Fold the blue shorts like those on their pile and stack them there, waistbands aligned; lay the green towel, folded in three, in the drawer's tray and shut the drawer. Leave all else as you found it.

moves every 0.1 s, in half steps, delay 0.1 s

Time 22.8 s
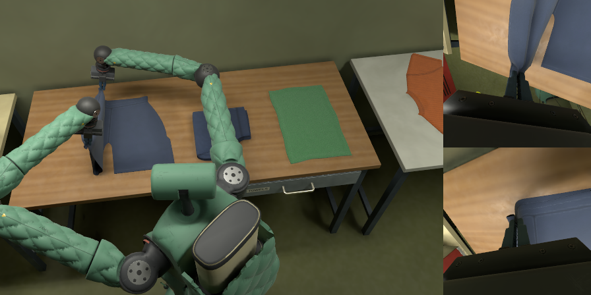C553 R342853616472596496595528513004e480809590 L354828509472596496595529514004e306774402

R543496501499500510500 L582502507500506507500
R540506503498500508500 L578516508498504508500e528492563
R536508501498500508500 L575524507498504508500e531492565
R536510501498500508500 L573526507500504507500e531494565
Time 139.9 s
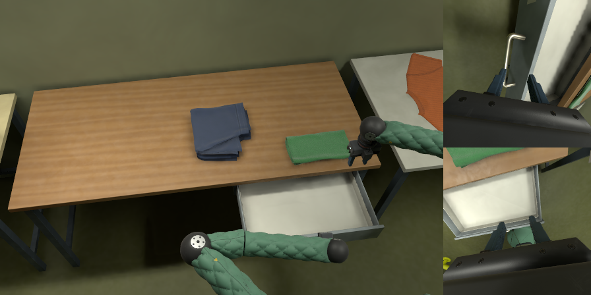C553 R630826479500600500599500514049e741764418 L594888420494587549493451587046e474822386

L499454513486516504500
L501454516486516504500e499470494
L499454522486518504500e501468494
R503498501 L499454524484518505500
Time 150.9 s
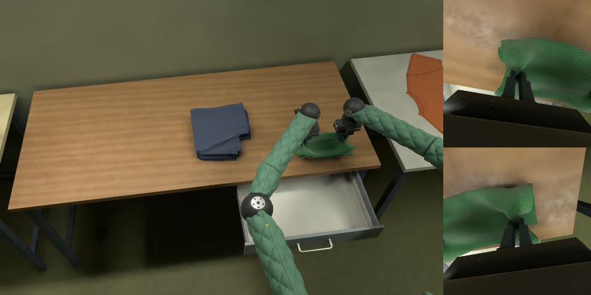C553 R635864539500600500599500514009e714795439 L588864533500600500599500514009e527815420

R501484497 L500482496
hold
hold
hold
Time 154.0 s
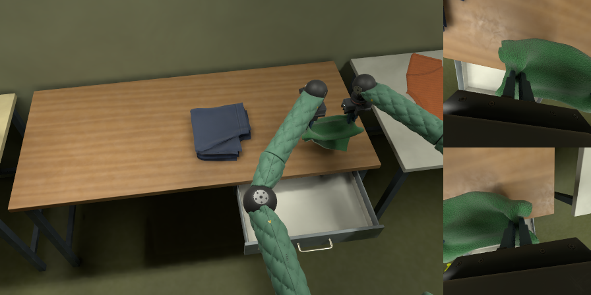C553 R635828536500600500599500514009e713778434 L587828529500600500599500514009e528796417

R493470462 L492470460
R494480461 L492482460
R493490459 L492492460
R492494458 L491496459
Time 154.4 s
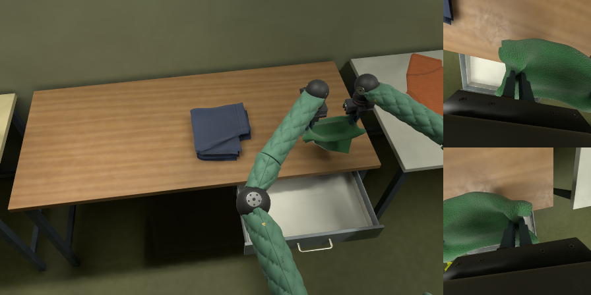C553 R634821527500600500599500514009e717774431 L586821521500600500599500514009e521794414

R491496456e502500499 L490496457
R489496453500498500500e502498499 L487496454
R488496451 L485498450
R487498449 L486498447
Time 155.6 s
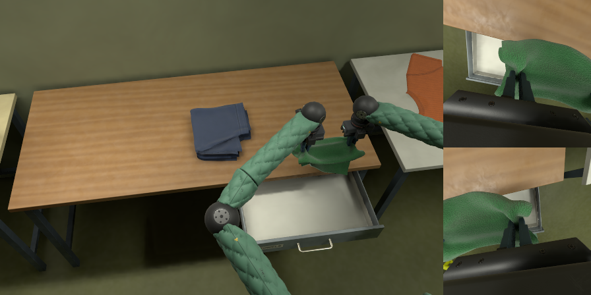C553 R626820498500600500599500514009e730766424 L578821491500600500599500514009e495794399

R489498448 L489498448
R490498450 L490498450
R491498451e497496499 L490498450
R493500450 L491500451
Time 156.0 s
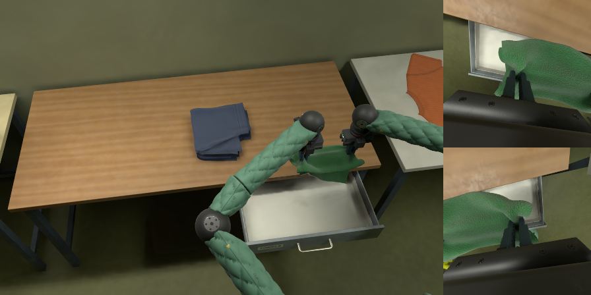C553 R624821489500600500599500514009e733765422 L576821482500600500599500514009e488796394

R494500452 L491502451
R493502455 L493504455
R493504455 L493504455
R493508455 L493506455e479506482
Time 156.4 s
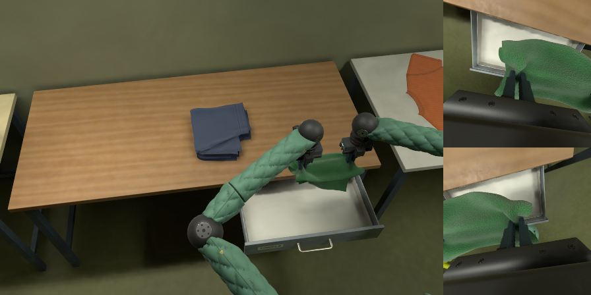C553 R622821479500600500599500514009e735763420 L574822472500600500599499514009e482797389

R494508457 L492506458
R494508457e496498500 L494508457
R495508458e496498500 L494510457
R495510458 L492510458
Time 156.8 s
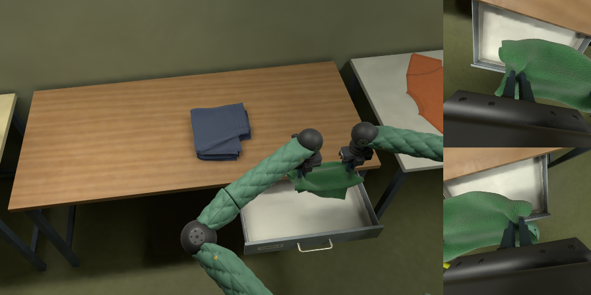C553 R620824469500600500599500514009e736762419 L572824462501600500599499514009e477797384

R496512460 L494510461
R496512460 L494512461
R497512462 L497512462
R497512462 L497512462
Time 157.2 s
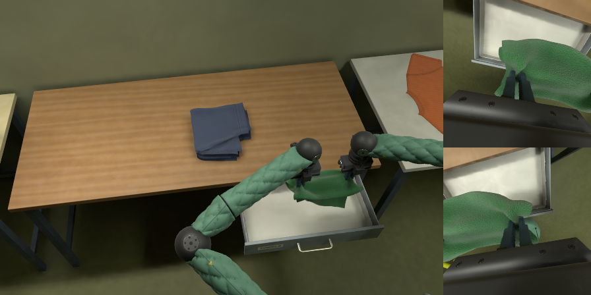C553 R618826462500600500599500514009e737761418 L570826455501600500599499514009e472799380

R498512463 L497512462
R498512466e493502504 L497510464
R498512466 L496510467
R498512466 L496512467
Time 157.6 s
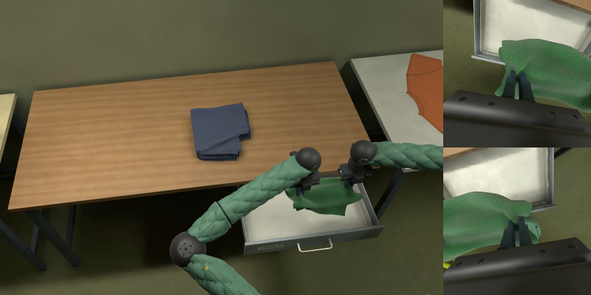C553 R617830454500600500599500514009e738761418 L569830447501600500599499514009e468801376

R499512468 L498512471
R500512469 L500512469e492506491
R501512471 L498510471
R500510474 L498508471
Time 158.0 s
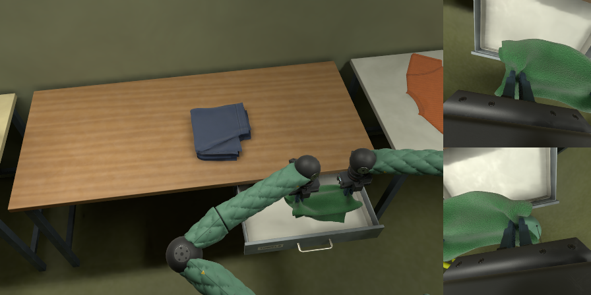C553 R616832448500600500599500514009e738761418 L569833442501600500599499514009e465802373

R501504483 L500504481
R502500492
hold
hold
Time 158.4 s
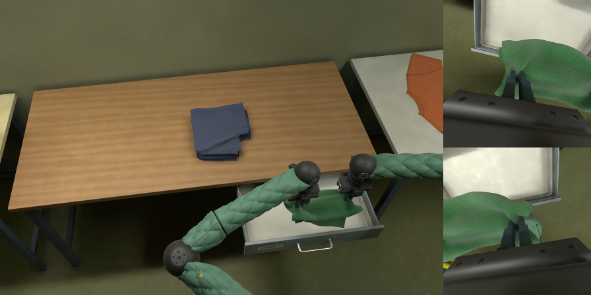C553 R616834444500600500599500514009e738761418 L568835437501600500599499514009e464803371

hold
hold
hold
hold
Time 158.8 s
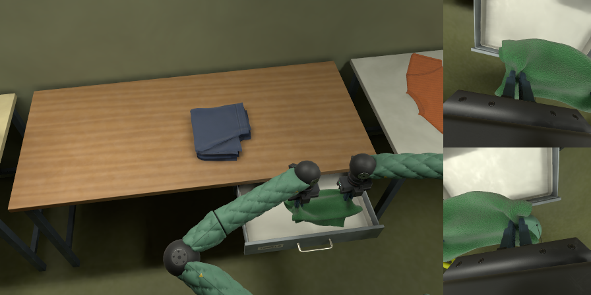C553 R616834444500600500599500514009e738761418 L568835437501600500599499514009e464803371

R503498501 L502498499
R501506506 L501506506
R501514513 L500516514
R502522518e486516516 L500522519
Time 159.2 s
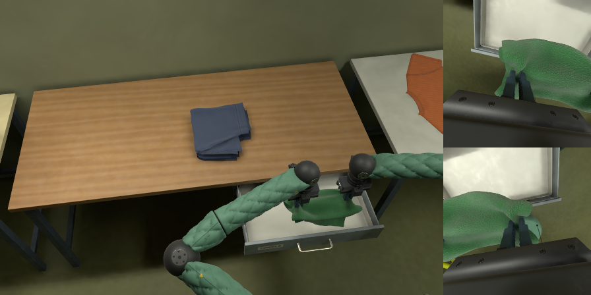C553 R616835445500600500599500514009e738761418 L568836438501600500599499514009e464803371

R503524520e486516516 L500522519
R502524518e486518516 L500522519501500502500
R502524518 L500524519
R502528518 L500528519
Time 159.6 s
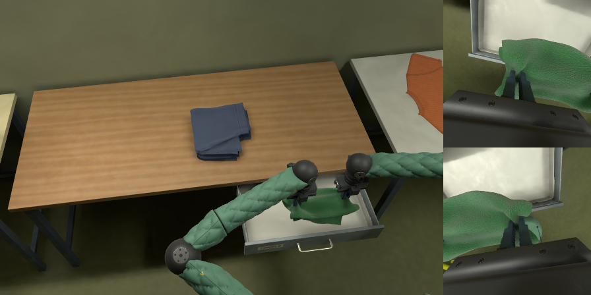C553 R615841449500600500599500514009e737763420 L568841442500600500599500514009e465806373

R501530521 L501528521
R502532518 L502530518
R501532516 L501532516
R502534515e486522518 L500536514501500502500
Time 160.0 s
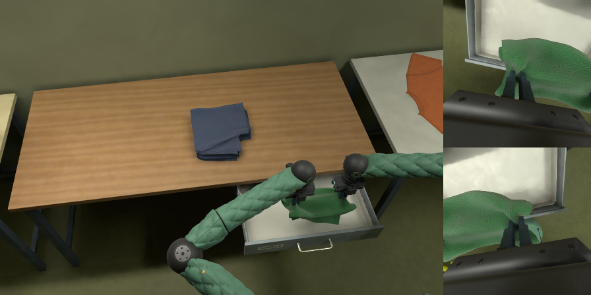C553 R615848453500600500599500514009e736767423 L568848447500600500599500514009e466809375

R501536513502502499500e485520517 L500536514
R502538511e487524517 L500536512
R503540508500500500500e488530519 L501538509
R503540508e490530518 L503540508
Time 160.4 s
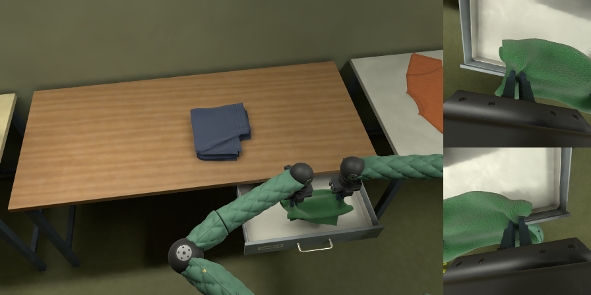C553 R615855456501600500599499513009e734771425 L567855450500600500599500514009e466813376

R504542507e490530518 L503542505
R503544505e486530518 L502544503
R503544505 L502544503
R503546505 L501544506e506520510
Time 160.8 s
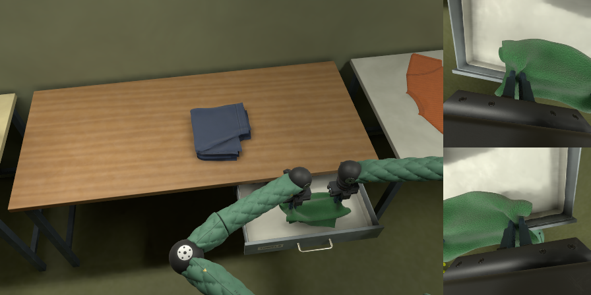C553 R615866458500600500599500514009e733775427 L567866451500600500599500514009e466817377

R503546505 L501544506
R501542506 L500542507
R501540509 L500542507
R499540510e483530518 L499540510
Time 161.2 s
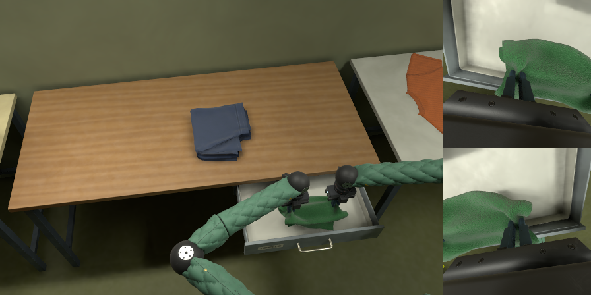C553 R615876460500600500599500514009e732780430 L567876453500600500599500514009e466821378

R499540510e480526517 L497540511
R497540511 L497538511
R499538513 L496538512
R497536514 L497536514
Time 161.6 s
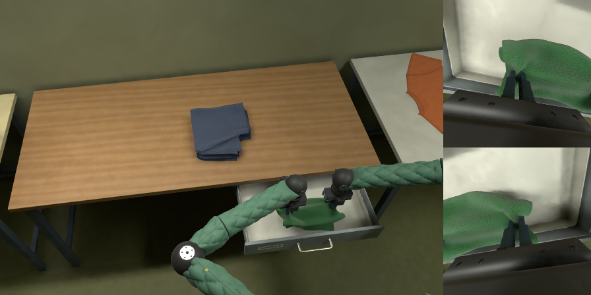C553 R614884462500600500599500514009e729784432 L566884456500600500599500514009e467824379

R497536514 L497536514
R497534514 L495532515
R498532515 L495530515
R498530515e478526514 L495530515
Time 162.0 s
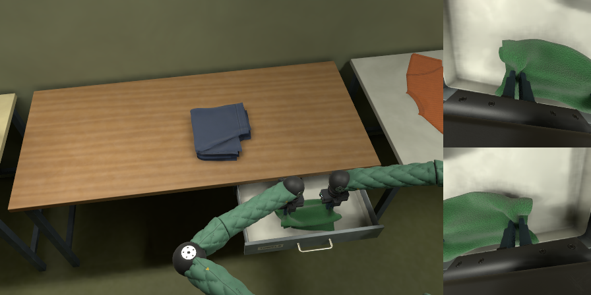C553 R613892466500600500599500514009e727789435 L565893459500600500599500514009e468828380

R497528514 L494528513
R494524513 L494526513
R497526514 L494524513
R497524514 L496524512
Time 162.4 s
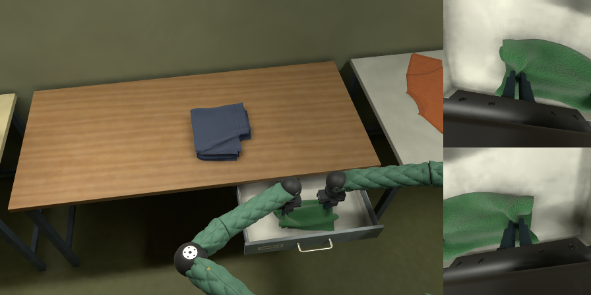C553 R612899469500600500599500514009e724793437 L564899462500600500599500514009e468831380

R497522511 L496520512
R500510507 L498510508
hold
hold
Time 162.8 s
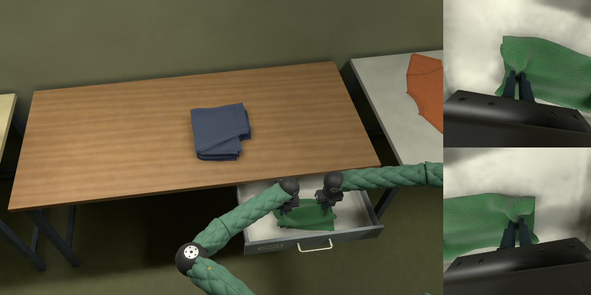C553 R611903471500600500599500514009e722796438 L563903465500600500599500514009e469834381

hold
R502498499
hold
R503500493500504500500 L502498499500504500500
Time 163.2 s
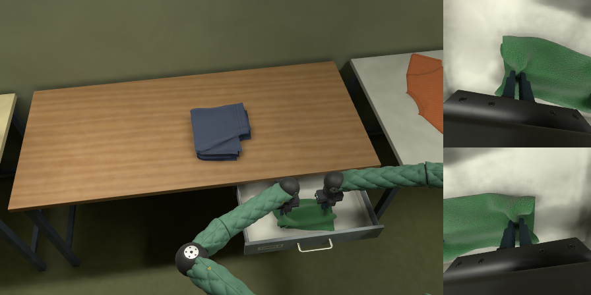C553 R611903471500600500599500514009e722796438 L563903465500600500599500514009e469834381

R503500486500506500500 L501500497500508500500
R503500482500508500500 L501500497501510502500
R503500482500510500500 L501500497501510502500
R502502480502512499500 L502500499500512500500e508500509
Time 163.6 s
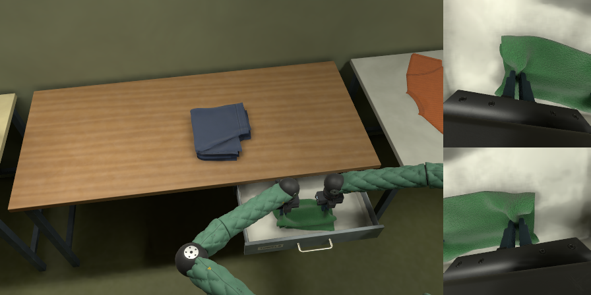C553 R611903469500600500600500509009e723796438 L563903464500600500600500509009e469834381

R501502478502512499500 L502502499500512500500
R502502477500512500500 L502500499500514500500
R503500479500512500500e494502501 L502502499500514500500
R503500479500512500500e494502501 L502502499500514500500
